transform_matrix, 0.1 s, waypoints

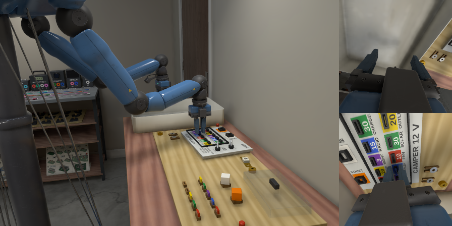R 588 -281 53, 0 0 -100, -90 44 0, 19. L 616 20 134, 0 0 -100, -34 -94 0, 94. Base. Camera -293 -1116 497, 62 74 -28, 76 -65 -4
right matrix: -0.437 -0.899 0.003 0.588 -0.899 0.437 -0.003 -0.281 0.001 -0.004 -1.000 0.053; gripper: 0.019
left matrix: 0.941 -0.338 0.000 0.616 -0.338 -0.941 0.003 0.020 -0.001 -0.003 -1.000 0.134; gripper: 0.094
base: 0.000 0.000 0.000

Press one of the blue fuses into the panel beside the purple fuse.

right matrix: -0.442 -0.897 0.013 0.588 -0.897 0.442 -0.004 -0.281 -0.002 -0.013 -1.000 0.053; gripper: 0.016
left matrix: 0.943 -0.334 0.000 0.616 -0.334 -0.943 -0.004 0.020 0.001 0.004 -1.000 0.134
